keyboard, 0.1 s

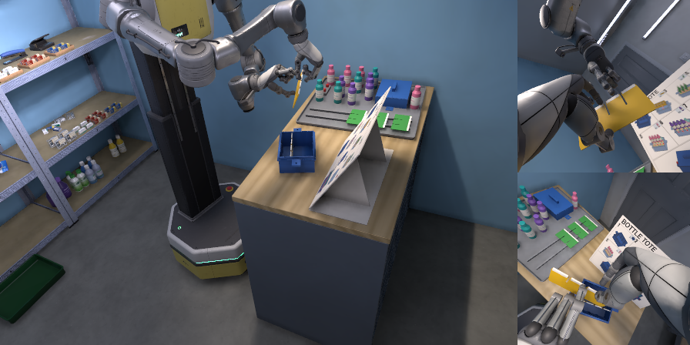R 97 561 1215, -33 92 21, 91 37 -19, 4, tips 16 36 134, 17 65 135, 7 47 80, -11 43 71. L 76 613 1261, 90 38 -19, -34 91 21, 36, tips 13 -14 127, 17 -86 127, 7 -48 68, -11 -47 60. Base. Camera 1700, -7 62 78, 99 11 0

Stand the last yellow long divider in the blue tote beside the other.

R> r1 x1 L> a1 s1 x15
